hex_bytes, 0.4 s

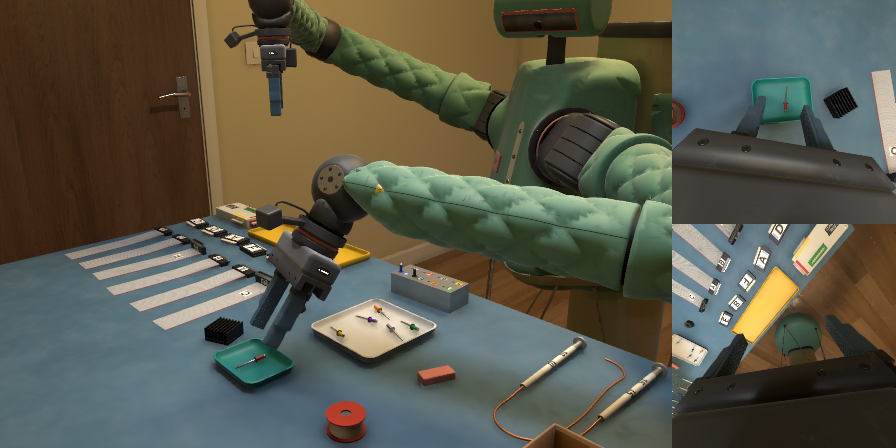R -125 140 1241, 0 100 0, -6 0 100, 110. L -99 363 699, -51 83 -22, -39 0 92, 49. Camera 417, -1 30 95, 100 3 0

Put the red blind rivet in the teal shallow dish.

8008008008008008000009537FF4C98008008008A7
